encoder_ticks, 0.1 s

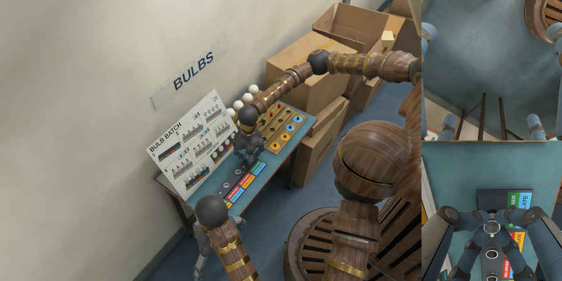R joints 17 66 -96 101 65 -89 -51, 558 87 52, 0 0 -100, -72 69 0, 19, tips 0 -19 178, 20 0 178, 0 20 178, -19 0 178. L joints -66 -66 102 139 82 -116 111, 318 538 261, 0 0 -100, 0 -100 0, 195, tips 0 110 179, 110 0 179, 0 -110 179, -110 0 179. Torso joints 357. Base. Camera 52 723 1219, 48 -40 -78, -74 -66 -11
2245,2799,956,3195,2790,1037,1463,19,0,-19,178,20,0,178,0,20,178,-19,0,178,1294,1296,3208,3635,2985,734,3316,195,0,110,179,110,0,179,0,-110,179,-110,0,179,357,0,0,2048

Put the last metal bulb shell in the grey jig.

2247,2792,949,3189,2781,1045,1460,5,0,-10,174,6,0,171,0,5,171,-5,0,171,1294,1296,3208,3635,2985,734,3316,195,0,110,179,110,0,179,0,-110,179,-110,0,179,357,0,0,2048
